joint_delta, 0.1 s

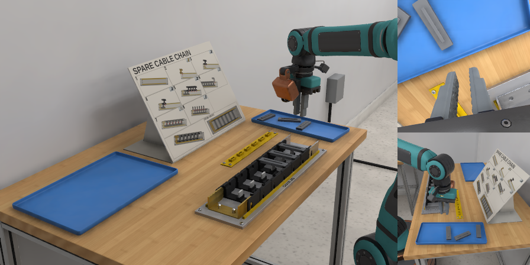R joints 16 -17 119 1 78 -104, 463 -111 931, 0 1 -100, -100 3 0, 16. Camera -521 1189 1504, 70 -61 -37, -67 -75 -2

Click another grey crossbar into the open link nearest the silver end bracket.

R552543485495473317500
